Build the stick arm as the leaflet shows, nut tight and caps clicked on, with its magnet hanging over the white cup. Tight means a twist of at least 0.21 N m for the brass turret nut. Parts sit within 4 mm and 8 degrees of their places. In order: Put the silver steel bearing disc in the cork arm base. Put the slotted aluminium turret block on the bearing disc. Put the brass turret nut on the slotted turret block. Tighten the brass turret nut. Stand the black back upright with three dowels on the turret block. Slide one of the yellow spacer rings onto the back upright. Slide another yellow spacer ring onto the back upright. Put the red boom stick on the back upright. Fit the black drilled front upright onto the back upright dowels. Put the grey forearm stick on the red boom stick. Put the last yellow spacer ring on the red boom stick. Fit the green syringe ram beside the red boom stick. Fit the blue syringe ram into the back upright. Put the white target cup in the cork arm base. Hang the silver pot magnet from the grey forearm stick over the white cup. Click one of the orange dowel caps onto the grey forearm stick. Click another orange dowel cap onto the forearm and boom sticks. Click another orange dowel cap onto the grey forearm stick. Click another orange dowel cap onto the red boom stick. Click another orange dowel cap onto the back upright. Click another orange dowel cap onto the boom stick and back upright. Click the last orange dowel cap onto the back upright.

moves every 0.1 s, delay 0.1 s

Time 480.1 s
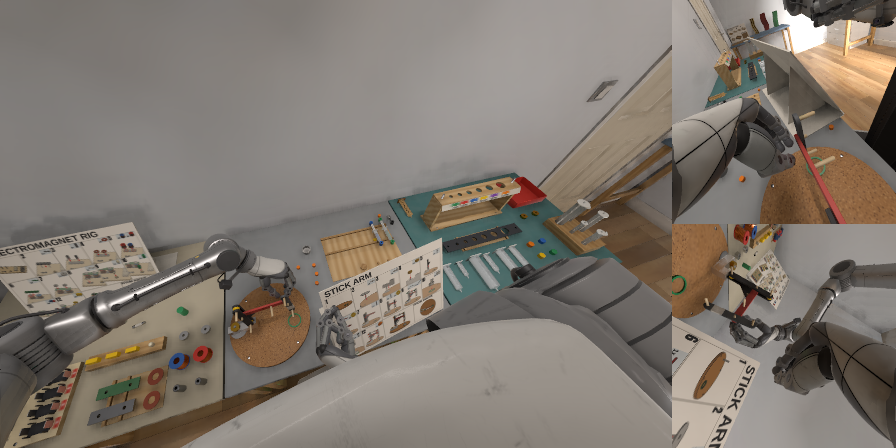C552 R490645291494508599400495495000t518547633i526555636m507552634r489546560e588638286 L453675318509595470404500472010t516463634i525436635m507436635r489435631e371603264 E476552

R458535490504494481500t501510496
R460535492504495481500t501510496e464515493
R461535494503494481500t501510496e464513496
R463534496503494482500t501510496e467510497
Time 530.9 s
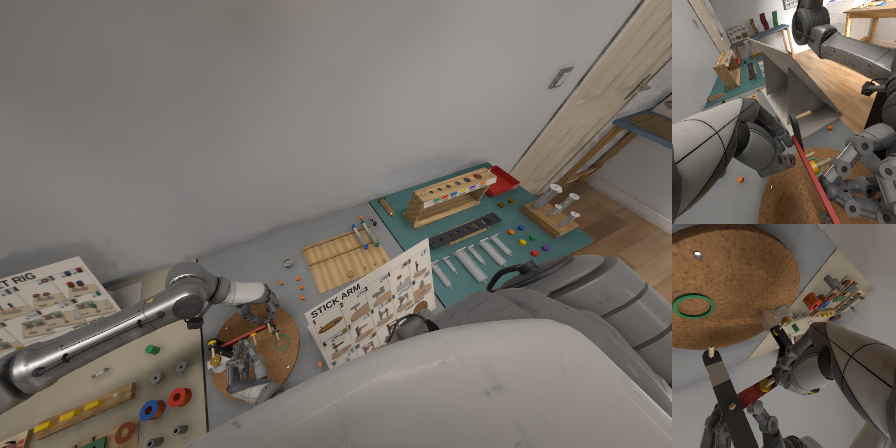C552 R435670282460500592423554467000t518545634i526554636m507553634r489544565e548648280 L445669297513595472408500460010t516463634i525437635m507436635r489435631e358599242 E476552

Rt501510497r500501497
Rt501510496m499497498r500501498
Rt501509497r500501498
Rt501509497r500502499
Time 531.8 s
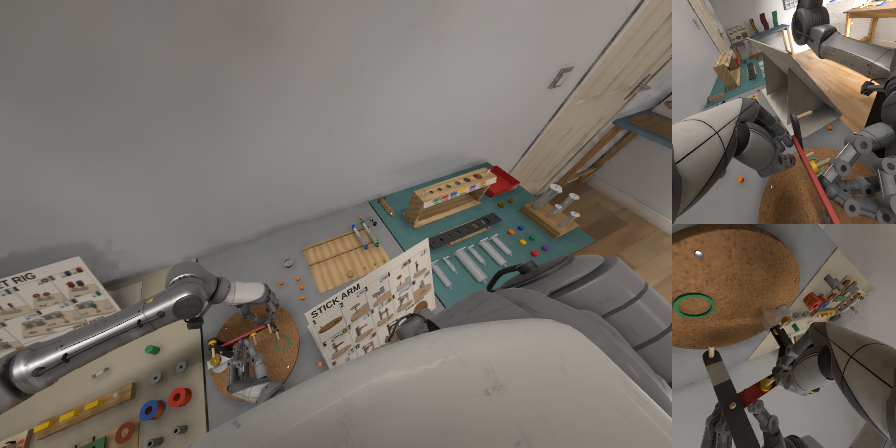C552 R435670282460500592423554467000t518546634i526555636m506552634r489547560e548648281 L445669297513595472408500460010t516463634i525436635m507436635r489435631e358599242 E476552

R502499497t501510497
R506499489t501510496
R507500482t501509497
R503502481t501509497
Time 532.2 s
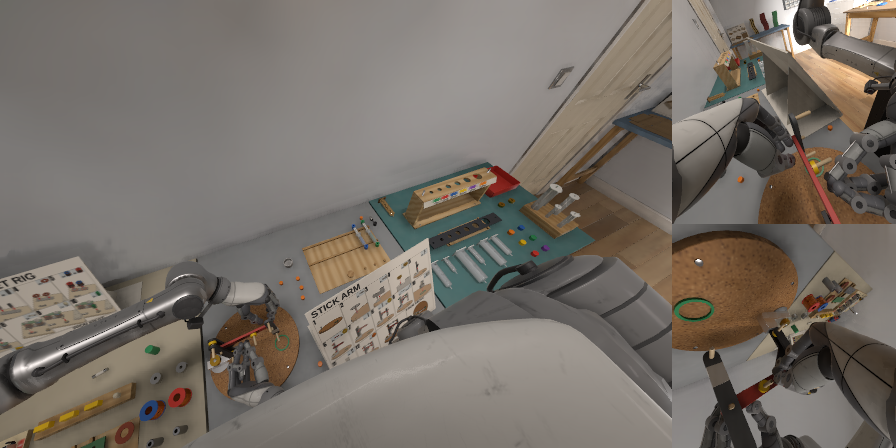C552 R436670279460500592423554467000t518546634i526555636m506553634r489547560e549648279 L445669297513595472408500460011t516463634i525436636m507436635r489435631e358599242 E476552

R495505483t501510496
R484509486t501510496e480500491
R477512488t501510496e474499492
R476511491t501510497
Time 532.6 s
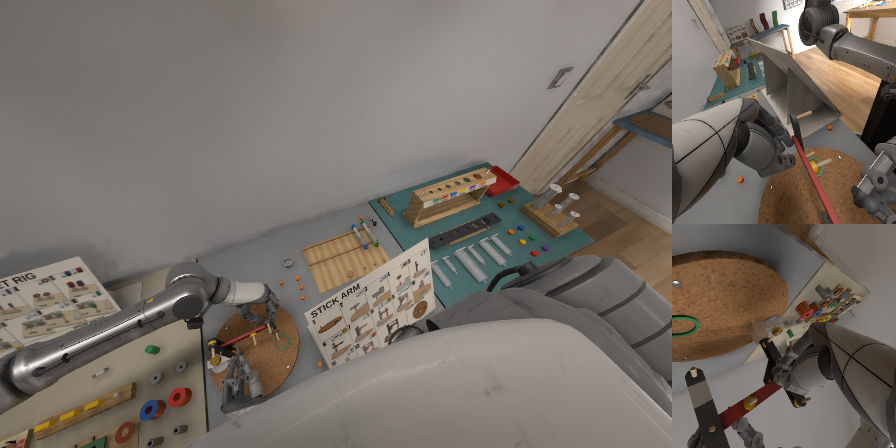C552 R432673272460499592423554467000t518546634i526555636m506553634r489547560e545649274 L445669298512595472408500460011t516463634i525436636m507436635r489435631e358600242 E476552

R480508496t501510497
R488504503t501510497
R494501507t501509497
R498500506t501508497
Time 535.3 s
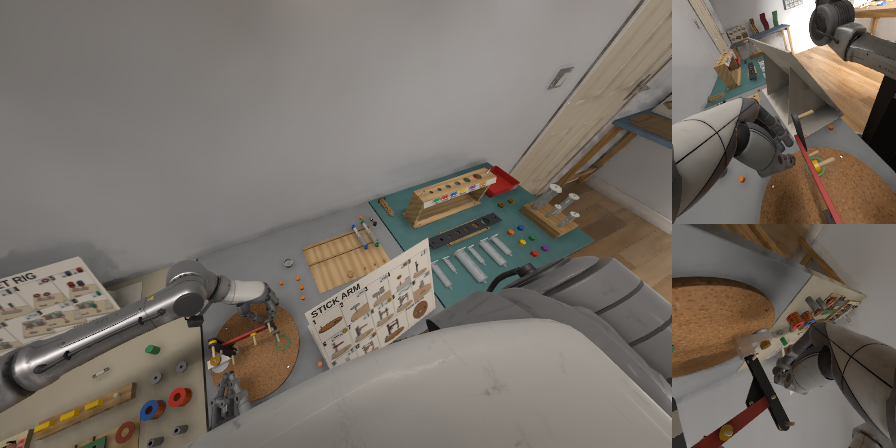C552 R428677263460500592423554467000t518546634i525555636m507553634r489547561e538649266 L445669299513595472408500460011t516463634i525436636m507436635r489435631e358599243 E476552

Rt500507497i499495498
R501499500t500507497
Rt501509497i498495498
Rt501510496i498494497m499497498
R504496498498500501500t501510496
R511490495494500502500t501510496r500500499
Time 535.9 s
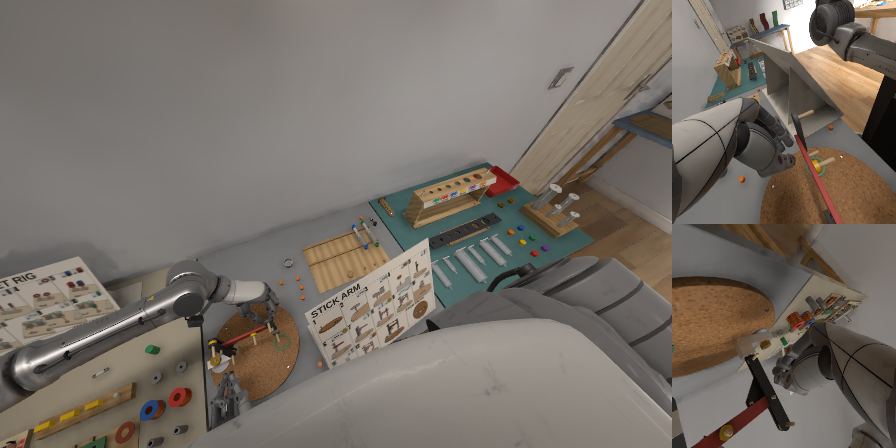C552 R428677263460500592423554467000t518546634i526555635m507553634r489547561e538649266 L445669298513595472408500460011t516463634i525436636m507436635r489435631e358599243 E476552

R517482498489500503500t501509497i498494498e519501506
R519472512486499505500t501509497e525500518
R518465527484498507500t501509497e529499528
R517462535483498508500t501509497e530496533
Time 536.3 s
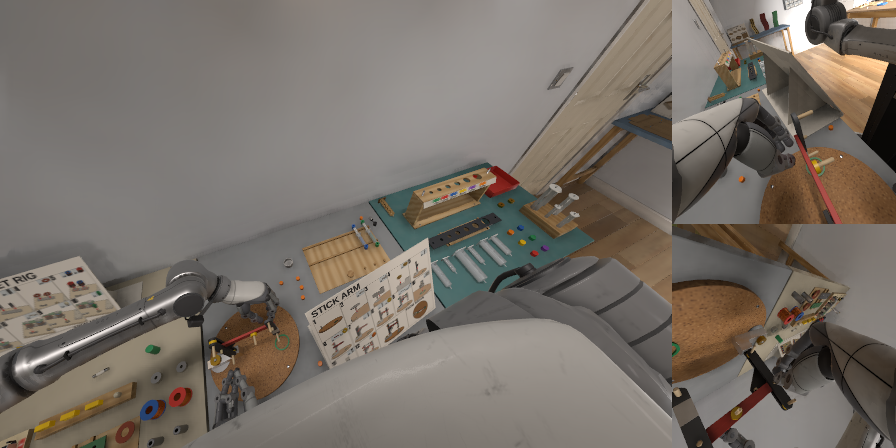C552 R434668266459514590421543457000t518546634i525555636m506552634r489547560e546650270 L445669299513595472408500460011t516463634i525436636m507436635r489435631e358599243 E476552

R517461538484498509500t501509497e528493536
R516461540484498509500t501510497e527490538
R516462540485498509500t501510497e526487539
R516462540485498509500t501509497
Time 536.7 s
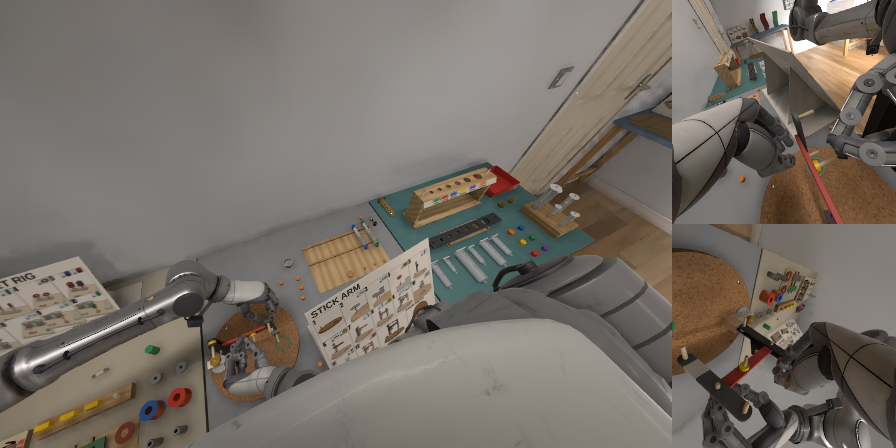C552 R441652282453531582419520445000t518546634i525555636m506552634r489547560e559647285 L445669298513595472408500460011t516463634i525436636m507436635r489435631e358599243 E476552

R516463541485498509500t501509497
R515464542485499509500t501509496
R516465543485499509500t501509496
R517467544485498509500t501509497
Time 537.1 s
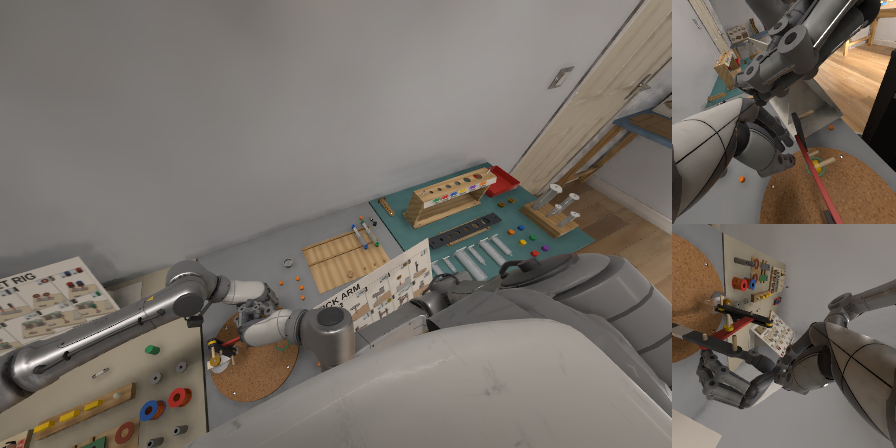C552 R448636301445544571419494441000t518546634i525555636m506553634r489547560e574636305 L445669298513595472408500460011t516463634i525436636m507436635r489435631e358599242 E476552

R519470545486498508500t501509497 L499499504
R521473546486499506500t501509497 L495497515
R523478547485499505500t501509497 L494490522
R525484548485499504500t501509497 L498476520501501501500
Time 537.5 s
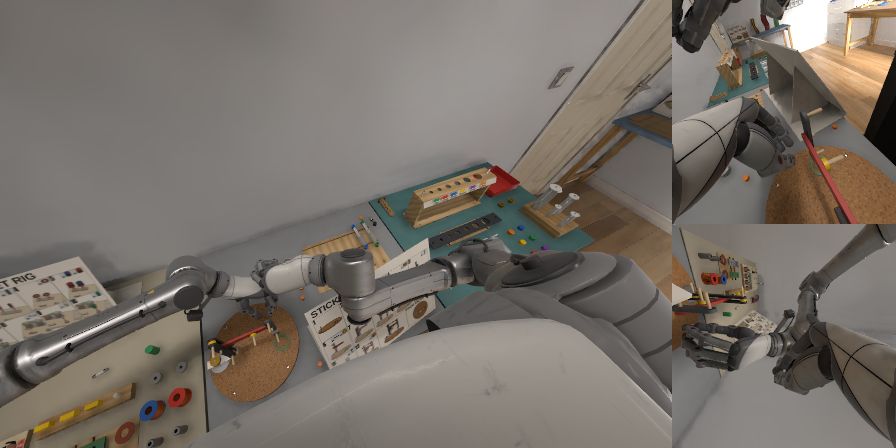C552 R456625321438553558423473443000t518546634i525555636m506553634r489547560e590619319 L443668304513595472408500460011t516463634i525436636m507436635r489435631e358598246 E476552

R527490548487500502500t501509497 L504464513502502501500
R528498546488500500500t501509497 L509458506502502501500
R529505545488500497500t501509497 L512456502502502501500
R530512543489500495500t501509497 L513455501501502500500
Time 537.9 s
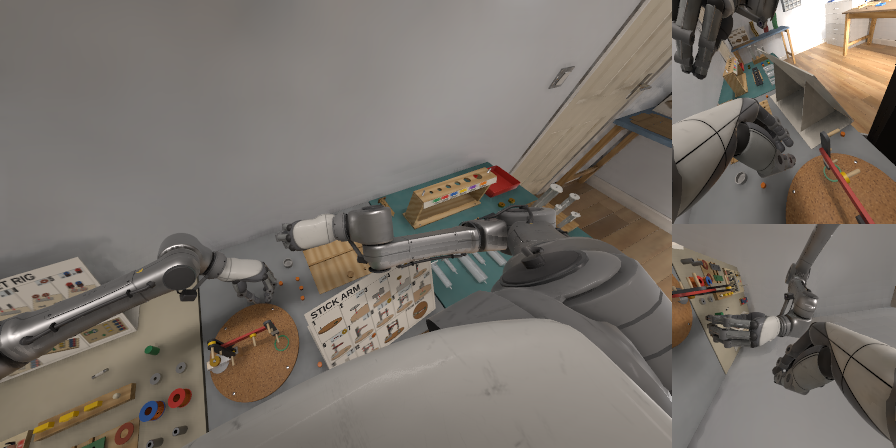C552 R466623338437562547423462448000t518546634i525555636m506553634r489547560e601604325 L445653307511596474407500463011t516463634i525436636m507436635r489435631e357592250 E476552

R530520540491501493500t501509497 L512457501501503500500
R529526537493501491500t501509497 L511459501501503500500
R528530533494500490500t501509497 L509467500501502500500e499481514
R528533530494500489500t501509497 L504482500
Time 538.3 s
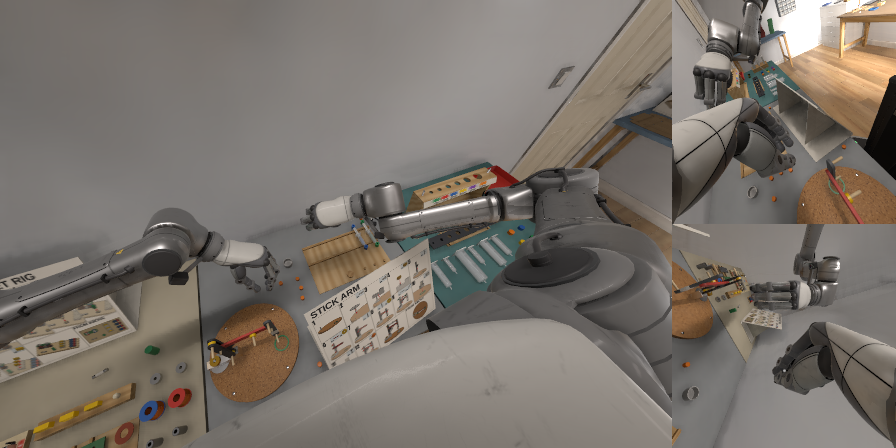C552 R479633355445574539419464453000t518546634i525555636m506553634r489547560e608583331 L450635308509597476406500466011t516463634i525436636m507436635r489435631e356584255 E476552

R529534528495500488500t501509497
R529533527495501488500t501509497
R530533527495501488500t501509497 L500500498
R532532526495501488500t501509496
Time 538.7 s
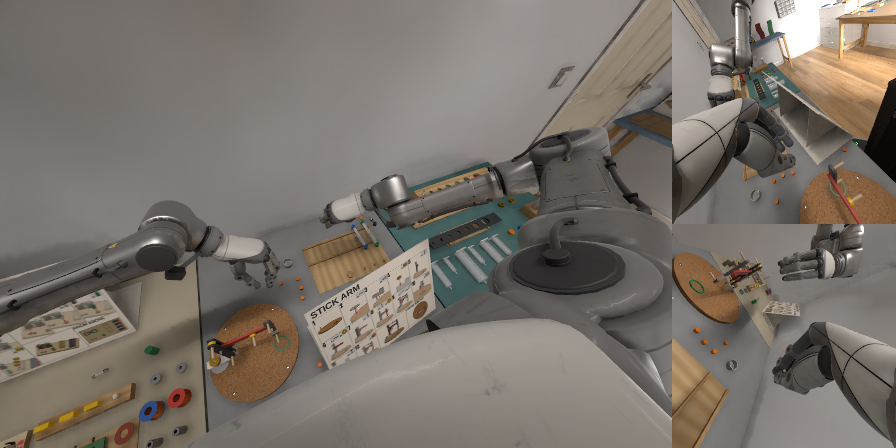C552 R492649367458585533414474456000t518546634i525555636m506553634r489547560e606568338 L451633309509597476406500466011t516463634i525436636m507436635r489435631e356581257 E476552

R534530526495501487500t501509496
R535529525495501488500t501509497
R535528524495502488500t501509497
R537528524495502488500t501509497
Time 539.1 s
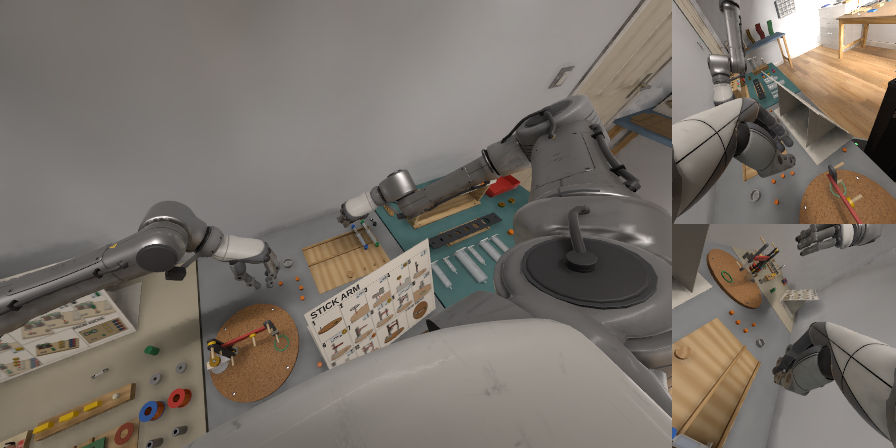C552 R508663378473593526410485459000t518546634i525555636m506553634r489547560e598559345 L451633308509597476406500466011t516463634i525436636m507436635r489435631e356581257 E476552

R539525523495502488500t501509497
R541523522495503489500t501509497
R543521521496504489500t501509497
R545519520496504489500t501509497e492511503
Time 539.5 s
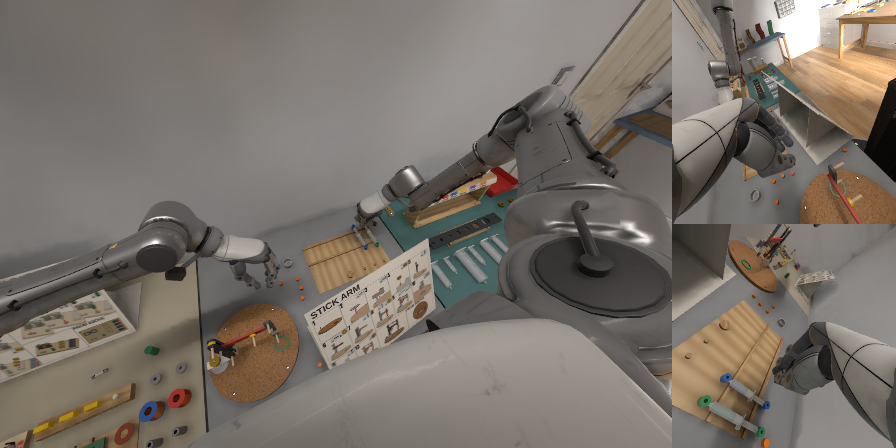C552 R526674388489597520407496463000t518546634i525555636m506553634r489547560e590556350 L451633308509597476406500466011t516463634i525436636m507436635r489435631e356581257 E476552

R545517519496504490500t501509497e497518500
R546517518495505490500t501509497e497522499
R544516519494505490500t501509497e494527499
R541515518492506490500t501509497e491534499
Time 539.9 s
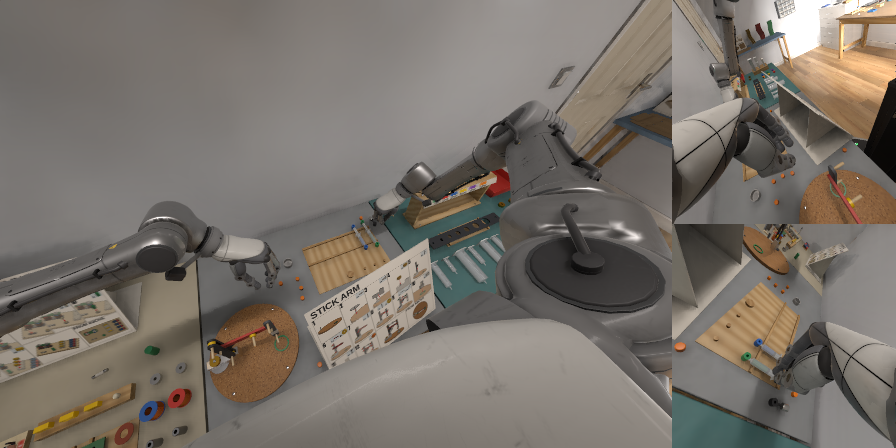C552 R549683398506599511405509470000t518546634i525555636m506553634r489547560e588566350 L451633308509597476406500466011t516463634i525436636m507436635r489435631e355581257 E476552

R532513514492505492500t501509497e488533498
R517506506496503496500t501509497
Rt501509497
Rt501509497
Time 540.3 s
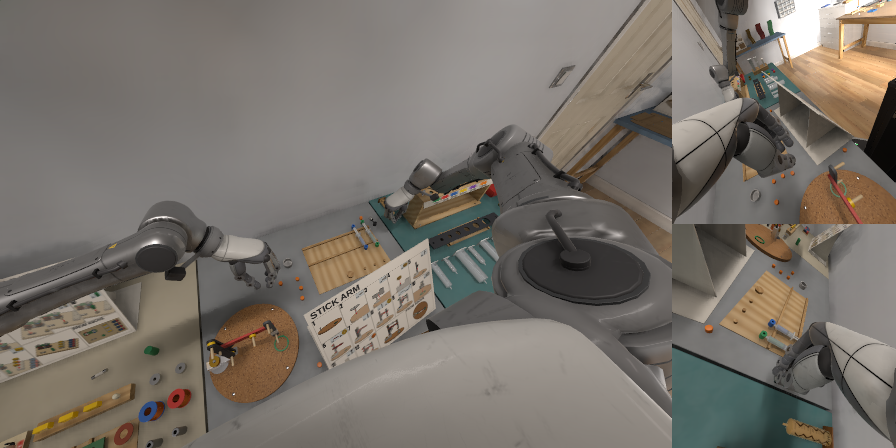C552 R558686401513599503404513474000t518546634i525555636m506553634r489547560e586573349 L451633308509597476406500466011t516463634i525436636m507436635r489435631e355581257 E476552

Rt501509497
Rt501509497
Rt501509496
R498499499t501509497 L498500499
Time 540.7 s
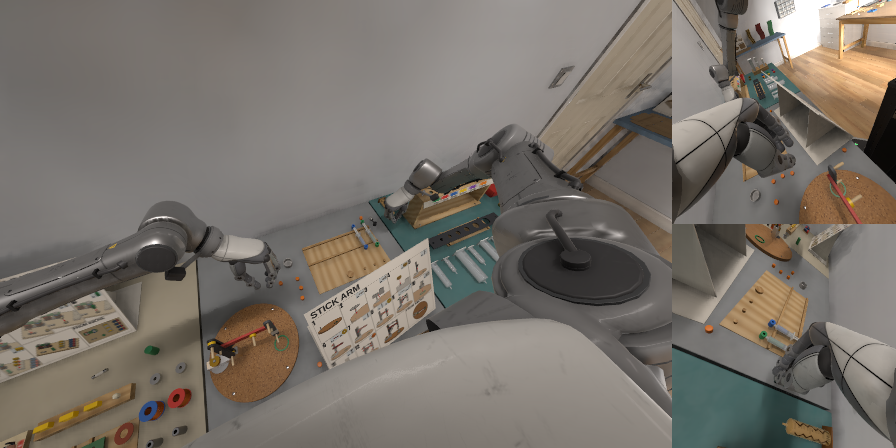C552 R558686402513599504404513474000t518546634i525555636m506553634r489547560e586573349 L451633308509597476406500466011t516463634i525436636m507436635r489435631e355581257 E476552

R498498498t501509497
Rt501509497
Rt501509497
Rt501509497
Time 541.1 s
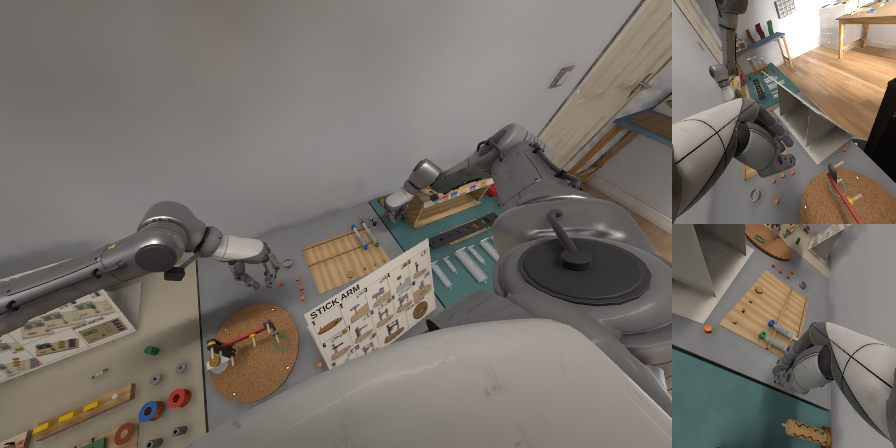C552 R558686401513599504404513474000t518546634i525555636m506553634r489547560e586573349 L451633308509597476406500466011t516463634i525436636m507436635r489435631e355581257 E476552

Rt501509497
Rt501509497 B495502508
Rt501509496 B485507524
Rt501509497 B476511539
Rt501509497 B474512544
